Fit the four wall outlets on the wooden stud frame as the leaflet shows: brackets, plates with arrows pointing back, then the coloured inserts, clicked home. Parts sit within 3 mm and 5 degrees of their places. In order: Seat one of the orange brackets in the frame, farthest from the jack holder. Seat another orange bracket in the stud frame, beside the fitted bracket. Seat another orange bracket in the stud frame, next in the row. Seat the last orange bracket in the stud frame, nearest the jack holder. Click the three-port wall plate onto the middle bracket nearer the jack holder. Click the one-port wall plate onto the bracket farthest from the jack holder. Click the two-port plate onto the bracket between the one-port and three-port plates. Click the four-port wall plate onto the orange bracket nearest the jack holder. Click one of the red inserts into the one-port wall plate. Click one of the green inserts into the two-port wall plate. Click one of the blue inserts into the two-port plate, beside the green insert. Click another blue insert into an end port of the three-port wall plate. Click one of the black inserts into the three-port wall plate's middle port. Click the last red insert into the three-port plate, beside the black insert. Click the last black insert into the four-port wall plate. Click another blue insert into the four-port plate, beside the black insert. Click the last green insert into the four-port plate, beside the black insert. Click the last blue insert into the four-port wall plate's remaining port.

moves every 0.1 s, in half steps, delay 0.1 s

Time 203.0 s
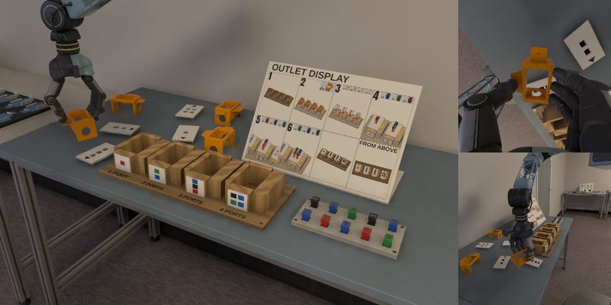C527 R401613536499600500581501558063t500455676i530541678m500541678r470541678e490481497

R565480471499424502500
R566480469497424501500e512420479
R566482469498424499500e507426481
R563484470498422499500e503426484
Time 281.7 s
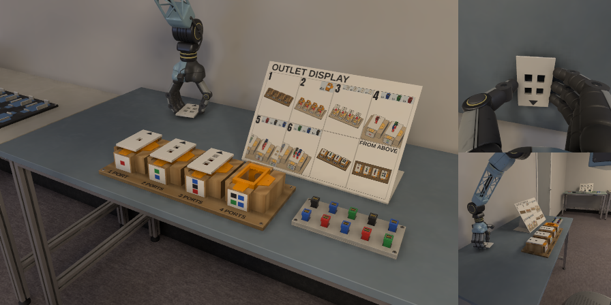C527 R475636611500600500404500529065t500455676i530543678m500543678r470543678e440488534

R519474447
R529472421500504500500
R537474400498506499500
R537476389498506499500e541420480
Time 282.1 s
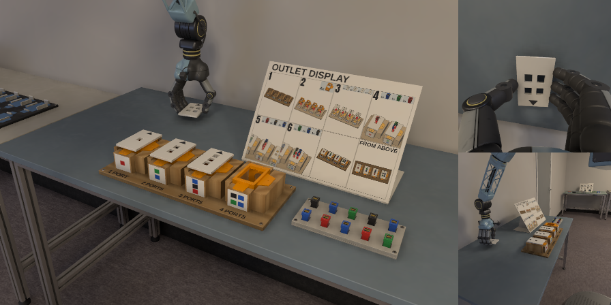C527 R480631597500600501405500531065t500455676i530543678m500543678r470543678e445475533

R539478386497504501500e543430474
R540478384499506502500e550438469
R540478384499506502500
R539476386498506499500
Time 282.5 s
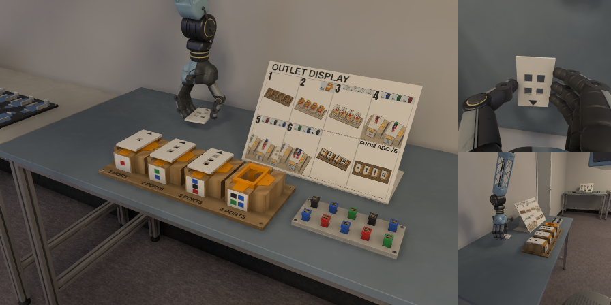C527 R488627573500600501406500535065t500455676i530543678m500543678r470543678e454458527

R539478386498504499500
R539480386497506501500
R542480385497506501500
R541478387499506502500
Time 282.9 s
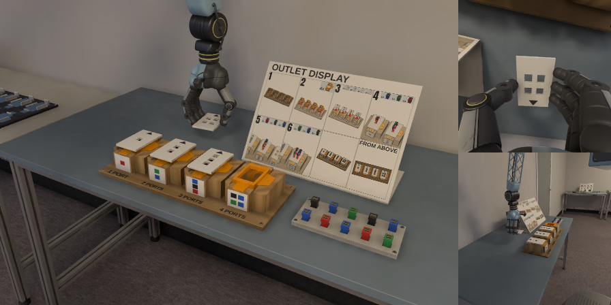C527 R497622548501600500408501539065t500455676i530543678m500543678r470543678e467446517

R538478387499506502500
R539478386
R540482384498504499500
R540484384498506499500
